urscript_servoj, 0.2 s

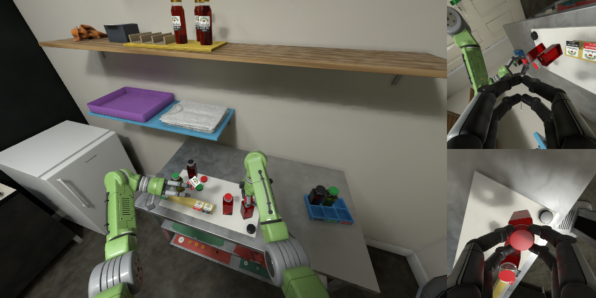R joints -8 8 42 63 61 -149 -118, 549 -133 149, 0 1 -100, -99 -12 0, 22, tips 19 -18 145, 18 19 145, -18 19 145, -18 -18 146. L joints 22 1 53 49 131 -145 -61, 527 134 262, 5 -94 -35, 55 32 -77, 0, tips 18 7 146, 18 -6 146, -18 -6 146, -18 7 146. Torso joints 773. Base. Camera 118 -2 829, 76 -2 -65, -3 -100 0
servoj([-0.1320, 0.1411, 0.7397, 1.1004, 1.0732, -2.6021, -2.0615]) # right
rq_move(211) # right
set_thumb([0.019, -0.018, 0.145]) # right
set_index([0.018, 0.019, 0.145]) # right
set_middle([-0.018, 0.019, 0.145]) # right
set_ring([-0.018, -0.018, 0.146]) # right
servoj([0.3768, 0.0130, 0.9228, 0.8557, 2.2813, -2.5374, -1.0605]) # left
rq_move(255) # left
set_thumb([0.018, 0.007, 0.146]) # left
set_index([0.018, -0.006, 0.146]) # left
set_middle([-0.018, -0.006, 0.146]) # left
set_ring([-0.018, 0.007, 0.146]) # left
set_torso([0.773])
set_base([0.000, 0.000, 0.0000])

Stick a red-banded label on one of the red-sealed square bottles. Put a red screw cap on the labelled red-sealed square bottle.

servoj([-0.1325, 0.1049, 0.8223, 1.0271, 1.0179, -2.5375, -1.6785]) # right
rq_move(242) # right
set_thumb([0.017, -0.004, 0.139]) # right
set_index([0.021, -0.003, 0.136]) # right
set_middle([-0.015, -0.001, 0.137]) # right
set_ring([-0.015, 0.004, 0.137]) # right
servoj([0.3762, 0.0160, 0.9208, 0.8539, 2.2798, -2.5361, -1.0617]) # left
set_thumb([0.018, 0.004, 0.145]) # left
set_index([0.018, -0.003, 0.145]) # left
set_middle([-0.018, -0.002, 0.144]) # left
set_ring([-0.018, 0.004, 0.144]) # left
set_base([0.000, 0.000, 0.0001])
